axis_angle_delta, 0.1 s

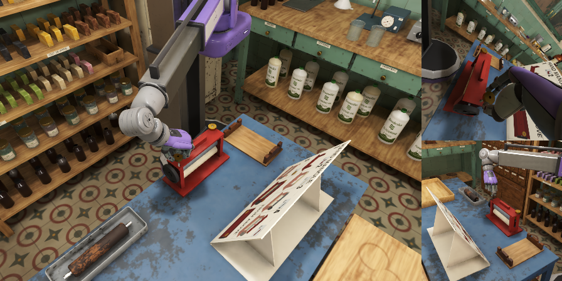R 306 -644 176, -1 -3 -100, 44 90 -3, 22, tips 15 28 121, 24 64 123, 6 65 122, -8 28 64, -17 31 57. Base. Camera 689 -1092 852, -35 60 -72, 85 53 2

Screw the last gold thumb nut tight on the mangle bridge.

position: 0.0 0.1 -0.4; rotation: -0.21 -0.03 0.98 2.0; gripper: 0.7; thumb: 0.2 1.4 -0.5; index: -0.2 -0.9 -0.2; middle: 0.1 -0.7 -0.2; ring: 0.0 0.0 -0.1; little: 0.0 0.0 0.1
base: 0.0 0.0 0.0
